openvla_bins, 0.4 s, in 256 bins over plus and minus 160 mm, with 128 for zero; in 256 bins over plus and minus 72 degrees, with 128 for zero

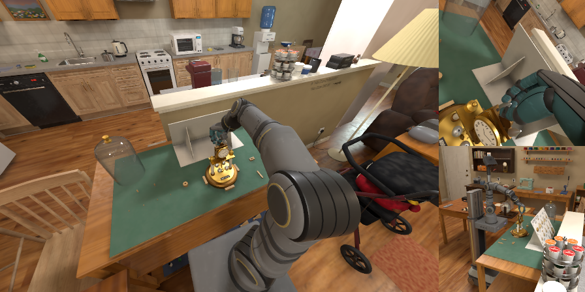R -10 -16 627, -1 74 68, -70 -49 52, 5, tips 12 31 104, 20 49 105, 5 47 105. Base. Camera 660, 0 -73 -68

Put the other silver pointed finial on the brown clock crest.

128 130 130 128 128 128 0 128 128 128 128 128 128 128 128 128 128 128 128
